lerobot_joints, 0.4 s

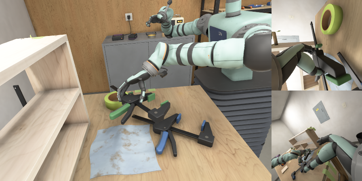R joints 56 63 -16 136 -121 50 -87, 416 -48 300, -13 97 -19, 99 14 1, 81, tips 13 -10 103, 18 89 104, 3 90 105. L joints 83 83 -74 115 63 -83 59, 576 358 96, 22 60 -77, -95 30 -4, 61, tips 12 -8 104, 18 -83 105, 4 -81 106. Torso joints 202. Camera 549 881 422, 2 -88 -48, -100 3 -8
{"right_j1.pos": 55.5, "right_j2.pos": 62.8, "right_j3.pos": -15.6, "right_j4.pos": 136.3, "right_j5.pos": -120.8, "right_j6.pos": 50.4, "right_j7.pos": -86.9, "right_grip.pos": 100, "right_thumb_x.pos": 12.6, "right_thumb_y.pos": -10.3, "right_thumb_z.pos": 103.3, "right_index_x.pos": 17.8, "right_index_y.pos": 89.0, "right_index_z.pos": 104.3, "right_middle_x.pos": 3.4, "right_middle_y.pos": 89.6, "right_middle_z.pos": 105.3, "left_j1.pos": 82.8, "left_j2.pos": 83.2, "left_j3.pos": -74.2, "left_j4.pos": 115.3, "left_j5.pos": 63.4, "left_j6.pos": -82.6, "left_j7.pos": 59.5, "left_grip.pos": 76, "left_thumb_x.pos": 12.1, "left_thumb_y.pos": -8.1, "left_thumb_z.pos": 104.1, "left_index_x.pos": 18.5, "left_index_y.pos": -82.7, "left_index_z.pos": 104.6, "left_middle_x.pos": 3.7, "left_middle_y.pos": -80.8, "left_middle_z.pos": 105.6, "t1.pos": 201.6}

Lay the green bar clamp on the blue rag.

{"right_j1.pos": 55.3, "right_j2.pos": 62.7, "right_j3.pos": -15.6, "right_j4.pos": 136.3, "right_j5.pos": -120.9, "right_j6.pos": 50.3, "right_j7.pos": -87.0, "right_grip.pos": 100, "right_thumb_x.pos": 12.6, "right_thumb_y.pos": -10.3, "right_thumb_z.pos": 103.3, "right_index_x.pos": 17.8, "right_index_y.pos": 89.0, "right_index_z.pos": 104.3, "right_middle_x.pos": 3.4, "right_middle_y.pos": 89.6, "right_middle_z.pos": 105.3, "left_j1.pos": 79.8, "left_j2.pos": 91.0, "left_j3.pos": -76.5, "left_j4.pos": 101.3, "left_j5.pos": 62.2, "left_j6.pos": -49.4, "left_j7.pos": 27.3, "left_grip.pos": 57, "left_thumb_x.pos": 8.2, "left_thumb_y.pos": -30.9, "left_thumb_z.pos": 100.2, "left_index_x.pos": 17.3, "left_index_y.pos": -63.0, "left_index_z.pos": 105.7, "left_middle_x.pos": 4.0, "left_middle_y.pos": -73.0, "left_middle_z.pos": 105.0, "t1.pos": 202.3}
